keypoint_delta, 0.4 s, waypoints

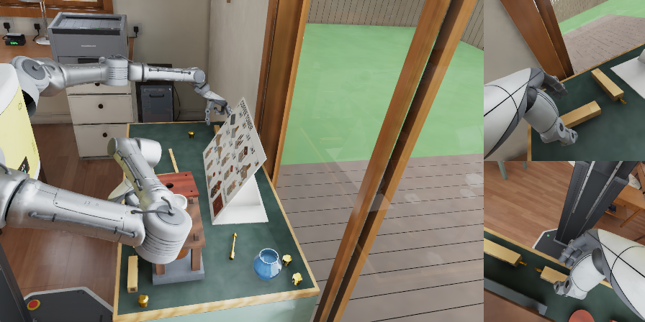R -269 814 794, 28 94 -21, -95 24 -21, 38, tips 14 24 134, 26 78 135, 7 78 135, -11 44 71. L -37 806 1459, 6 97 -25, -98 1 -21, 73, tips 11 -6 134, 26 -95 136, 7 -95 135, -11 -43 71. Base. Camera 866, 5 57 82, 100 -9 0

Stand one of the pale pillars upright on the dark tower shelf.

R507530501496501501505498502t500501500i500499500m500499500r500500499 L500500500496500499505500501t500500500i500500500m500500500r500500500 B500500500
